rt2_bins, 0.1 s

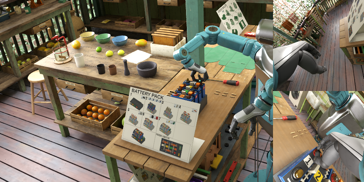R 415 -275 1030, 0 0 -100, -93 37 0, 2, tips 16 34 106, 20 57 108, 7 44 69. L 449 431 1196, 0 0 -100, -100 -1 0, 43, tips 15 -18 125, 21 -76 126, 5 -76 126. Base. Camera 881 1382 2036, -4 -86 -51, -98 12 -12

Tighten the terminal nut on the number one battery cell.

0 128 128 128 128 128 110 255 128 129 127 128 127 127 128 128 126 128 128 128 128 128 128 141 128 128 128 128 128 128 128 128 128 128 128 128
